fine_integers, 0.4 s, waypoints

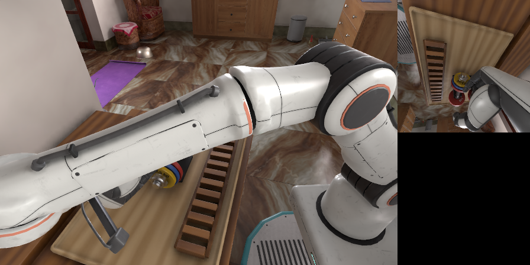R 573 -29 209, -58 -80 -17, 44 -13 -89, 42, tips 21 23 176, 22 111 178, 9 61 105, -14 57 94, -30 56 84. Base. Camera 463 332 596, 2 -76 -65, -100 1 -4
57338,-2877,20902,-11823,-19972,19428,4193,2098,2276,17635,2173,11057,17761,923,6140,10533,-1386,5706,9375,-2990,5572,8428,0,0,0

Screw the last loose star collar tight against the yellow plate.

54248,-3741,27005,-11801,-19838,19474,4223,2093,2290,17634,2170,11037,17758,926,6152,10474,-1389,5705,9388,-3030,5558,8410,3,-1,-3
